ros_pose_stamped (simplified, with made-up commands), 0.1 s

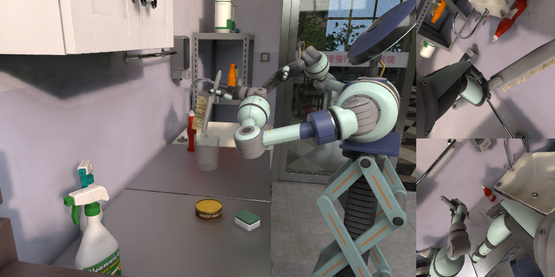R 436 -54 397, 13 88 -46, 85 -34 -40, 96, tips 15 -12 123, 21 106 124, 4 106 125, -13 107 122. L 660 119 365, 79 57 23, -60 78 16, 2, tips 15 -38 122, 21 -57 124, 4 -53 123, -12 -56 120. Camera -48 1312 576, 49 -82 -30, -85 -52 1
right_pose: {position: {x: 0.4361, y: -0.0539, z: 0.3972}, orientation: {x: -0.761, y: -0.390, z: -0.304, w: 0.419}}
right_gripper: {position: 0.0960}
right_thumb: {thumb_x: 0.0149, thumb_y: -0.0120, thumb_z: 0.1231}
right_index: {index_x: 0.0211, index_y: 0.1056, index_z: 0.1242}
right_middle: {middle_x: 0.0039, middle_y: 0.1063, middle_z: 0.1253}
right_ring: {ring_x: -0.0126, ring_y: 0.1067, ring_z: 0.1216}
left_pose: {position: {x: 0.6601, y: 0.1190, z: 0.3649}, orientation: {x: -0.141, y: 0.604, z: 0.298, w: 0.725}}
left_gripper: {position: 0.0018}
left_thumb: {thumb_x: 0.0155, thumb_y: -0.0381, thumb_z: 0.1219}
left_index: {index_x: 0.0209, index_y: -0.0569, index_z: 0.1240}
left_middle: {middle_x: 0.0038, middle_y: -0.0529, middle_z: 0.1230}
left_ring: {ring_x: -0.0122, ring_y: -0.0557, ring_z: 0.1200}

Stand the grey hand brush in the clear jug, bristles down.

right_pose: {position: {x: 0.4358, y: -0.0540, z: 0.3973}, orientation: {x: -0.761, y: -0.390, z: -0.304, w: 0.420}}
left_pose: {position: {x: 0.6601, y: 0.1203, z: 0.3623}, orientation: {x: -0.157, y: 0.613, z: 0.285, w: 0.720}}
left_gripper: {position: 0.0001}
left_thumb: {thumb_x: 0.0236, thumb_y: -0.0699, thumb_z: 0.1050}
left_index: {index_x: 0.0195, index_y: -0.0316, index_z: 0.1116}
left_middle: {middle_x: 0.0038, middle_y: -0.0517, middle_z: 0.1226}
left_ring: {ring_x: -0.0119, ring_y: -0.0521, ring_z: 0.1187}
